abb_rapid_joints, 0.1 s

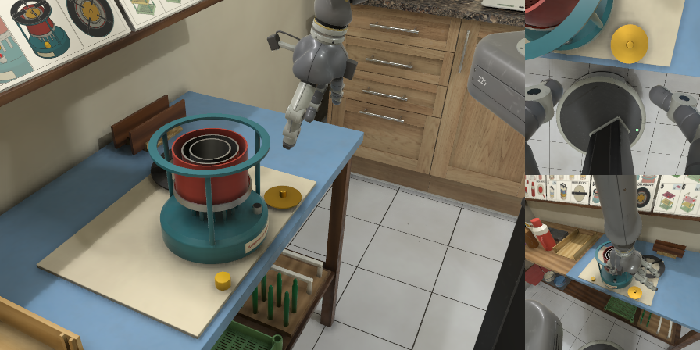R joints 59 32 6 136 44 2 28, 324 -320 233, 18 -11 -98, -60 -80 -2, 89, tips 0 -63 177, 30 125 157, 0 49 178, -30 123 158. Torso joints 964. Base. Camera 607 543 716, -19 -81 -56, -97 23 0
MoveAbsJ [58.9,31.9,5.9,135.7,43.8,2.4,27.9], vmax, fine, tool0;
g_MoveTo 88.8;
Set_thumb [0.0,-63.2,176.6];
Set_index [30.3,124.6,156.6];
Set_middle [0.0,48.9,178.3];
Set_ring [-30.3,123.3,158.3];
Set_torso [964.4];
Set_base [0.0,0.0,0.0];

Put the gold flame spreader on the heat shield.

MoveAbsJ [71.1,37.6,16.8,136.2,42.5,-8.6,33.0], vmax, fine, tool0;
g_MoveTo 70.5;
Set_thumb [0.0,-54.2,175.5];
Set_index [30.3,124.5,157.1];
Set_middle [0.0,36.9,178.3];
Set_ring [-30.3,124.5,157.3];
